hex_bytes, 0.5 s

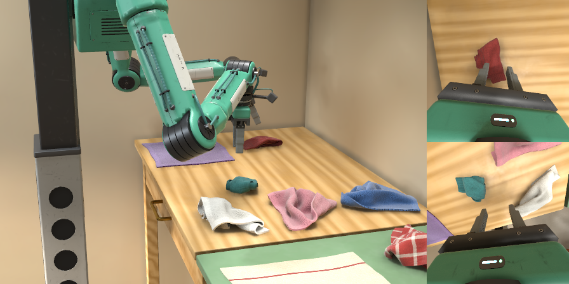R 70 537 1685, -2 100 -2, 10 -2 -100, 50. L 157 593 2187, 42 90 8, 3 7 -100, 40. Base. Camera 846, 0 30 95, 100 0 0

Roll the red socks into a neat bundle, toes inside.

8008008008008008008AF79C8607C46FA663B21A1F800800800
